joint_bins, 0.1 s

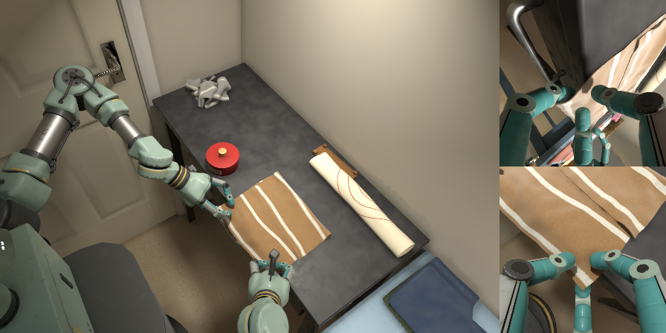R joints 98 52 -108 129 -141 46 -22, 505 -104 854, 52 54 -67, 39 -84 -37, 19, tips 0 -18 146, 15 9 145, -15 9 145. L joints 106 50 -118 130 -146 44 109, 500 105 854, 53 -52 -68, 85 38 37, 20, tips 0 19 146, 15 -9 145, -15 -9 145. Torso joints 221. Base. Camera 256 -357 1732, 34 50 -80, 84 -55 2

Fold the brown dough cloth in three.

128 128 128 128 128 128 128 31 128 127 129 128 128 129 127 128 129 128 128 128 128 128 128 128 33 128 129 128 129 128 129 127 128 129 128 128 128 128
